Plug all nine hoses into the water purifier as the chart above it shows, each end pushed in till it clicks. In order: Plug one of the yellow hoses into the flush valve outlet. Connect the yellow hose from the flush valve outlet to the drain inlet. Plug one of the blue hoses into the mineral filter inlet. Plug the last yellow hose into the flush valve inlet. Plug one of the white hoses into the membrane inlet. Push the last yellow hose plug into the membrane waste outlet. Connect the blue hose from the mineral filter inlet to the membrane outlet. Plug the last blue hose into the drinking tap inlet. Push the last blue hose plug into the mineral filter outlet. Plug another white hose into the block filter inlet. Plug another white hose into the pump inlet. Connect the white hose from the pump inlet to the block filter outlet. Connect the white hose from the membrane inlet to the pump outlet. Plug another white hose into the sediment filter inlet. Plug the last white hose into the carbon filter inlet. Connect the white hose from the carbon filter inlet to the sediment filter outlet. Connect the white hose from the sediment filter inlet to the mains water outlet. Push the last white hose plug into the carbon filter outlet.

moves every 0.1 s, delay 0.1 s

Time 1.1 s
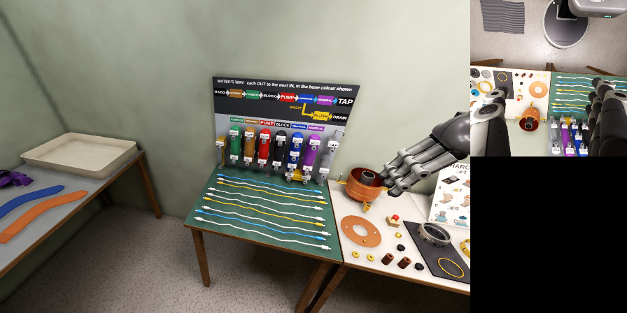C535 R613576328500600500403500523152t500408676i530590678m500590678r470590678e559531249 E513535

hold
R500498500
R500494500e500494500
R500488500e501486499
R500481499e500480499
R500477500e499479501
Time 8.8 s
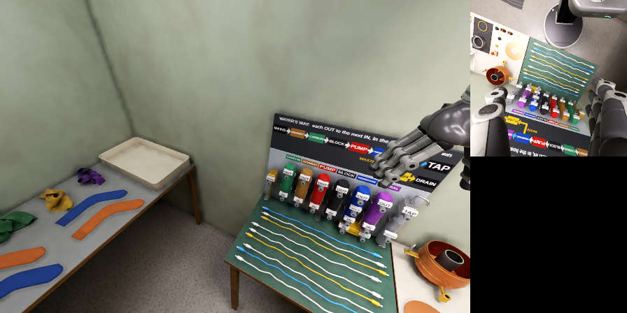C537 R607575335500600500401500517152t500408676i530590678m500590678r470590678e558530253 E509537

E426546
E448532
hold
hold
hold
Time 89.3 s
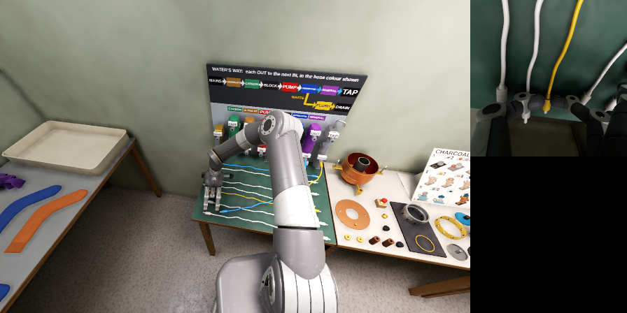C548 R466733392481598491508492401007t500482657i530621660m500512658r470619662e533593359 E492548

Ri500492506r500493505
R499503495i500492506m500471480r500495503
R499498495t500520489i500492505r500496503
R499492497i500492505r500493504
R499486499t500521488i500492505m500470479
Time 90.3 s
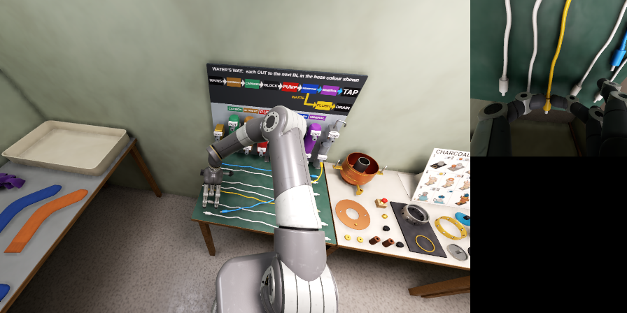C548 R466727390481598488508490401006t500483658i530597675m500512660r470597675e535589357 E492548

R500500500
Rt500510494i500499500
Ri500509495r500508496
Ri500519490r500519489
Ri500519489r500519489
Ri500518488r500518488
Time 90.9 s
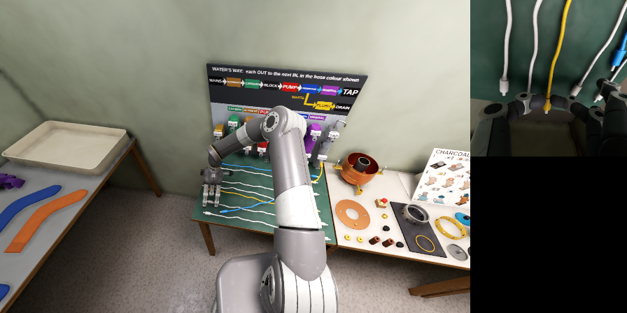C548 R466727390481598488508489401006t500483658i530601673m500512660r470602673e535589357 E492548

Ri500516488r500515489
Rr500512491
Ri500508493r500507494
hold
hold
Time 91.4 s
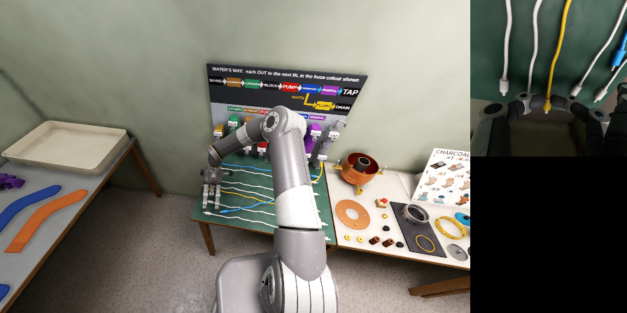C548 R466727390481598488508489401006t500483658i530624657m500512660r470625657e535589357 E492548

hold
R497486500500500499500
R494471501500500498500
R492458502500501497500
R492451503500503497500
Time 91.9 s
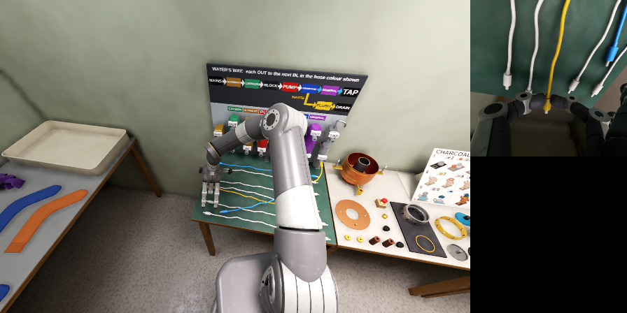C548 R465721391483598488508489401006t500483658i530626655m500512660r470622659e534585355 E492548

R495449506500508498500
R500451507500514498500e498467481
R505458508499517499500e500471482
R506464508499518500500e503477484
R507468509500519500500e504480485
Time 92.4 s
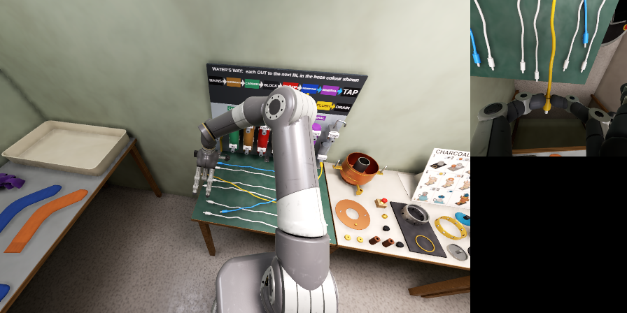C548 R464695394484598491488489401006t500483658i530626655m500512660r470622659e533568346 E492548

R508469509500519500500
R508470509500518500500
R508470509499518500500
R507470509499518500500
R507469509500518499500
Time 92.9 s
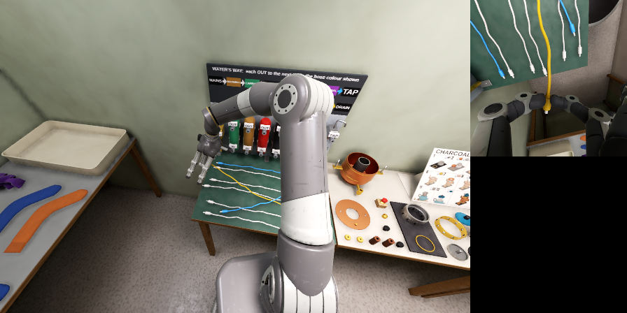C548 R468677399482598497454489412006t500483658i530626655m500512660r470622659e535557337 E492548

R507469508500518499500
R507470508500518500500
R508470508500518500500
R508469509500518500500
R507469508500518500500
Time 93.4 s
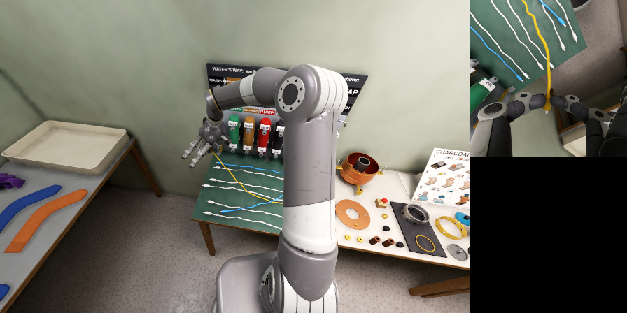C548 R472660404482598504426489433006t500483658i530626655m500512660r470622659e534548328 E492548

R506468509500518500500
R505462509500518500500
R504455509500516499500
R502450509499510499500
R498449507499504500500
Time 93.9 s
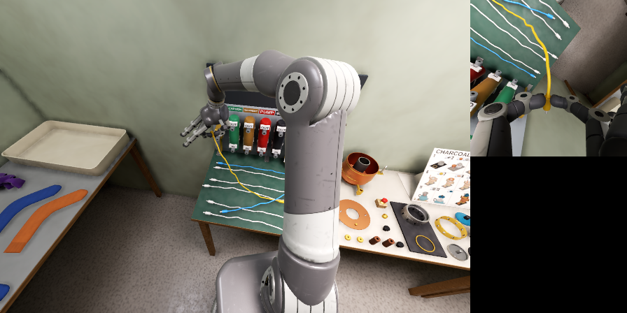C548 R475640409485598510408489462006t500483658i530626655m500512660r470622659e532542320 E492548

R496448507500500500500
R494448506500497500500
R493448505500496500500
R495449506500496499500
R504452505
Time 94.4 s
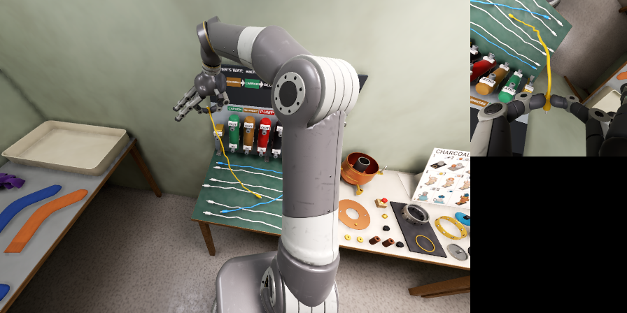C548 R473611412484598510408489462006t500483658i530626655m500512660r470622659e530541318 E492548

R515460504499499500500
R531485502499502500500
R544511500500505500500
R548525497500507500500
R546528496500507500500
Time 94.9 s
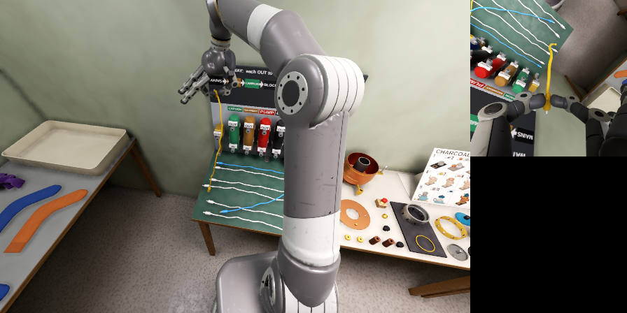C548 R485598414485598510408489464006t500483658i530626655m500512660r470622659e533539316 E492548

R544529496500507500500
R545529497499507500500
R546529497499507500500
R545529497500506500500
R544529496500506499500
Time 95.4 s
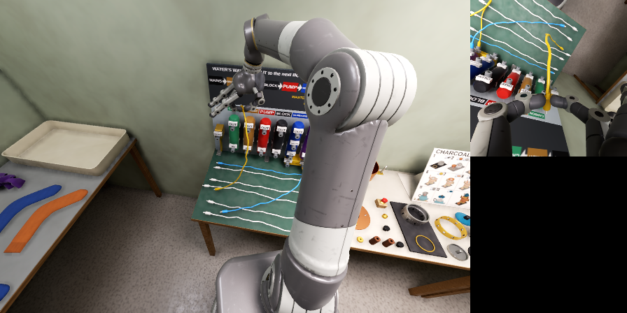C548 R510614412486598511403489476006t500483658i530626655m500512660r470622659e541535308 E492548

R544529496500507499500
R544529497500507500500
R545528497500507500500
R545528497500507500500
R545529497500506499500
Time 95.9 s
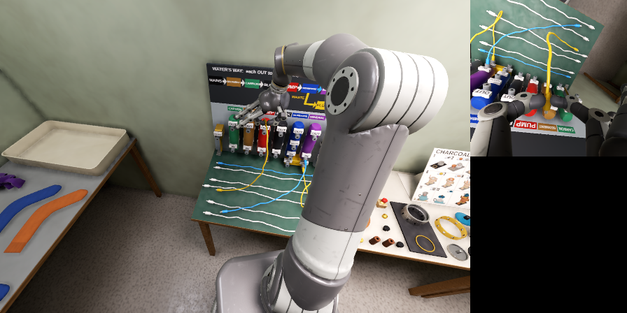C548 R534630410487598513401489489006t500483658i530626655m500512660r470622659e547535306 E492548

R544529496500506499500
R544529496500507500500
R544531496500507500500
R541533497500506500500
R536537496500504500500
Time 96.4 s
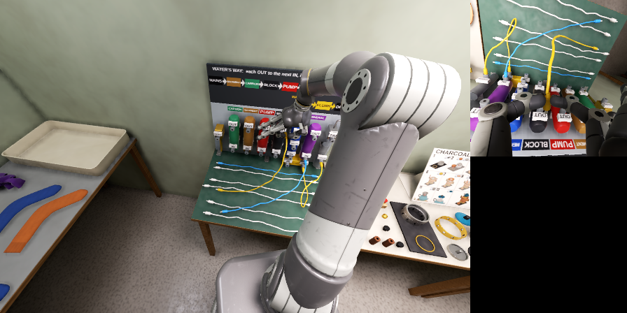C548 R559646408489598514401489502006t500483658i530626655m500512660r470622659e555538309 E492548

R532542494500503499500
R526545494501502499500
R521547494
R519549493500501500500
R517550493
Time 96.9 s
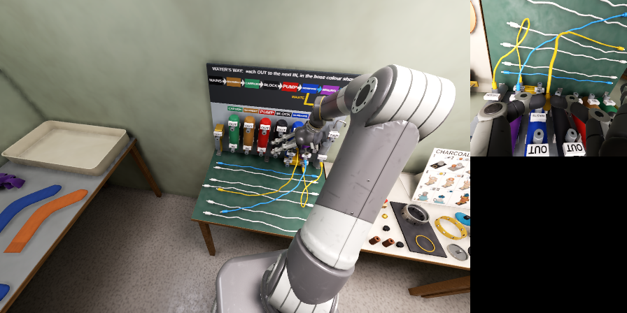C548 R576670406490598515401489507006t500483658i530626655m500512660r470622659e565545317 E492548

R516550494
R515550495
R511550498501500499500
R506551502
R498550510501499500500
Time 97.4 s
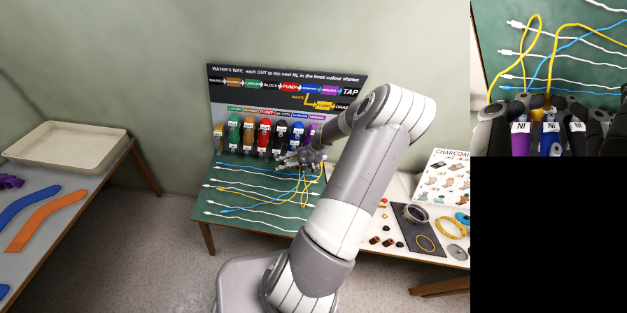C548 R584698403490598515401489507006t500483658i530626655m500512660r470622659e575559327 E492548

R490547518
R483543525501499499500
R480536528502499499500
R487524525
R496512520
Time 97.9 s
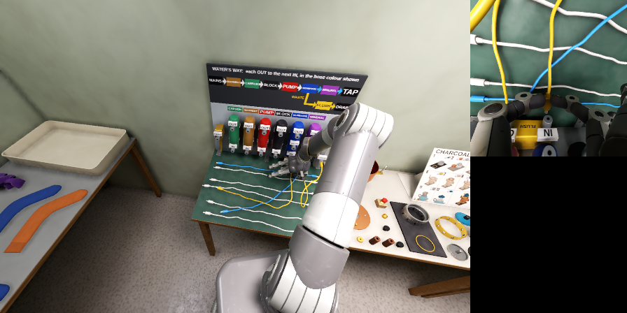C548 R579723413490598515401489506006t500483658i530626655m500512660r470622659e577578341 E492548

R500505513
R500503507500499500500
R499502504
hold
hold
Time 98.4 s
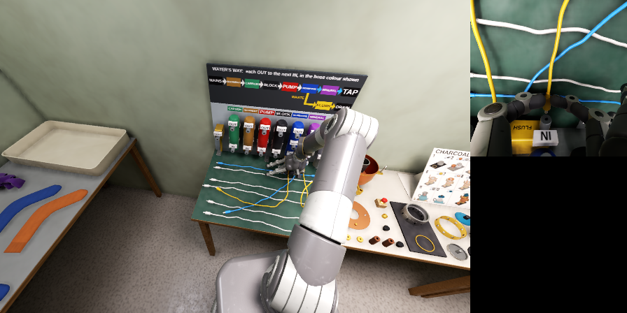C548 R578727419491598517401490506006t500483658i530626655m500512660r470622659e575583345 E492548

hold
R499500507500497503500
R499499511501497505500
R500499511
R501500510
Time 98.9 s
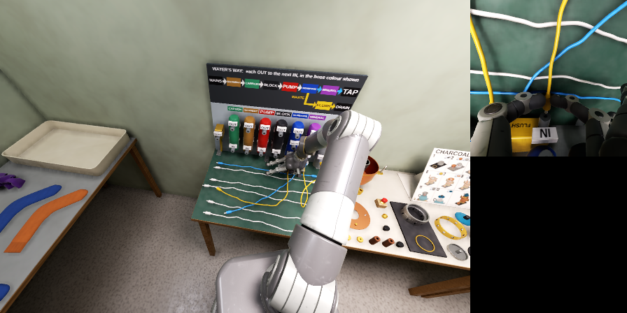C548 R578726421488598518401487506006t500483658i530626655m500512660r470623659e577584345 E492548

R499502509
R499503508499497502500
R499502507
R500501506
R500500506
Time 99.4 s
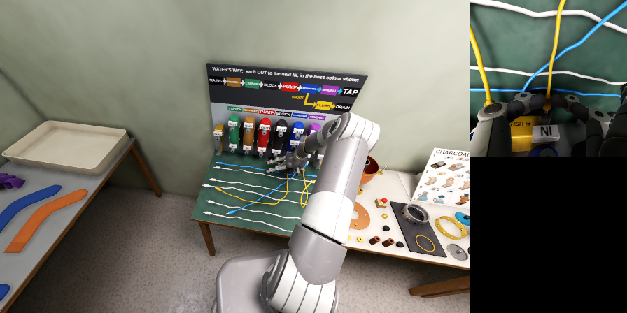C548 R578727424487597519401486506006t500483658i530626655m500512660r470623659e578587345 E492548

R500500506
hold
hold
hold
hold
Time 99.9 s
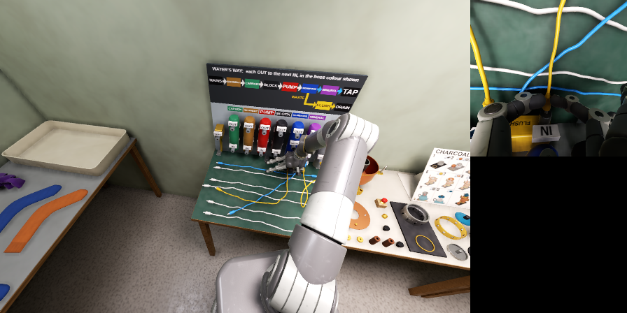C548 R578727425487597518401486506006t500483658i530626655m500512660r470623659e578588346 E492548

R500498504
hold
R500498504
R500498505
R500497507
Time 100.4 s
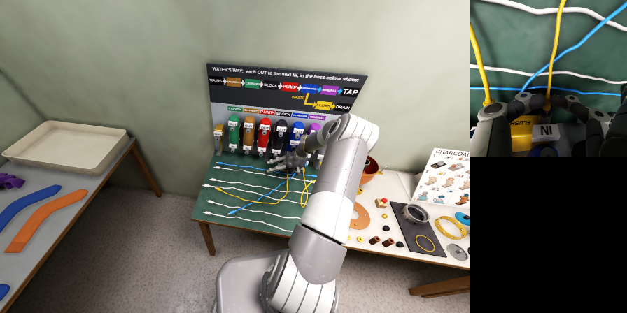C548 R578727425487597518401486506006t500483658i530626655m500512660r470623659e578588346 E492548

R500497509
R501497510
R501497511
hold
R500497509
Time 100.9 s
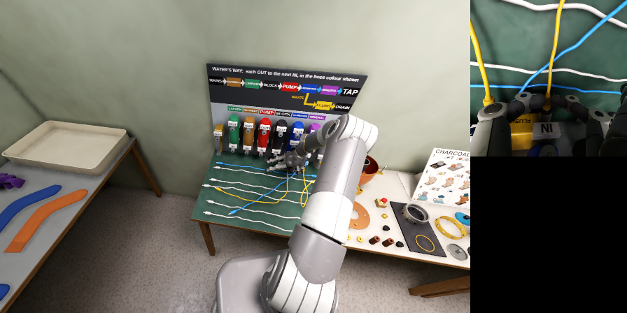C548 R579727426487598518401485506006t500483658i530626655m500512660r470623659e578588346 E492548

hold
hold
R499499505t500493500i500499502m500510500
R499501502501498500500t500492500m500511500
R498502500504502499500t500492500m500513500
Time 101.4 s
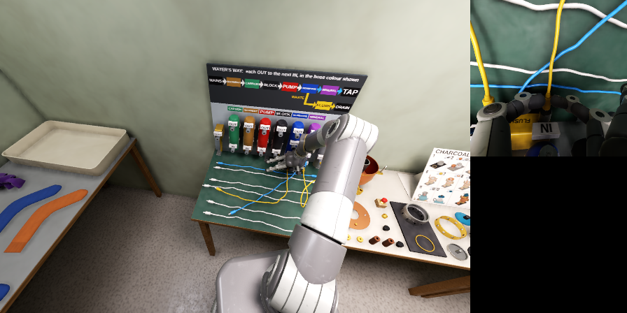C548 R578727426487597519401486506011t500481658i530626655m500515659r470623659e578588346 E492548

R498503497507506499500t500494500m500505500
R498502496508508499500t500496500m500499500
R499502495508509499500
R499501497505505500500
R499500499502501500500t500502500
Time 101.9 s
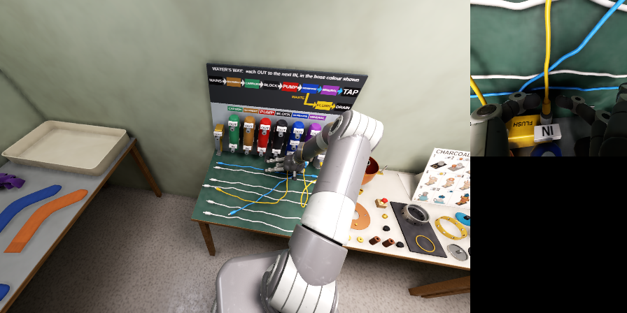C548 R577729424492594532403486517024t500474658i530625657m500521660r470623659e578584344 E492548

Rt500503500
hold
Rt500502500
hold
hold
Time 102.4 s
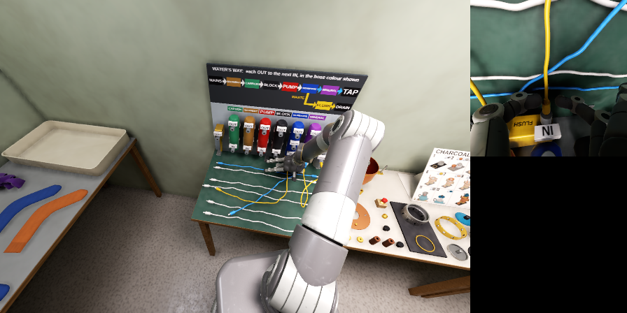C548 R577729424492594533403486517021t500476658i530625657m500521660r470623659e578584344 E492548

Rt500503500m500496500r500502498
Rt500504500
Rt500504500m500495500
Rt500499500m500495500
Rm500495500
Rt500501499i500499501m500498499r500502498
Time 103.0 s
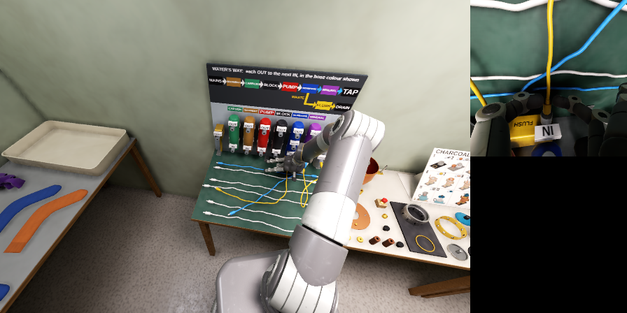C548 R577729424492594533403486517013t500479658i530625657m500516660r470622659e578584343 E492548

Rt500509496i500496503m500489494r500499500
Rt500514494i500492506m500483490r500495504
Rt500510496i500493506m500488493r500493506
R500498502t500509496i500492506m500488494r500494504
R501497504i500492506r500495503
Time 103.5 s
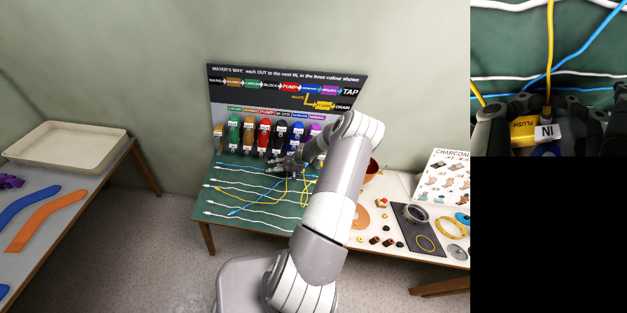C548 R577729424492594533403486517006t500482657i530618662m500512658r470614666e578584344 E492548

R501497508i500492506r500496503
R502496512t500510495i500492505m500486492r500492505
R502495515i500492505m500484491r500494504
R503494517t500512494i500493504m500483490r500498501
R503494520t500513493i500493504m500481489r500498501
